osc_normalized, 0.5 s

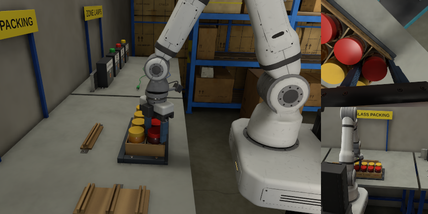R 425 40 83, 1 1 -100, -79 61 0, 62. Base. Camera 313 702 479, 13 -90 -41, -99 -16 2

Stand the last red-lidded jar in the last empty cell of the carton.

[-0.004, -0.010, 0.298, -0.006, 0.004, 0.000, -0.12, 0.000, 0.000, 0.000]
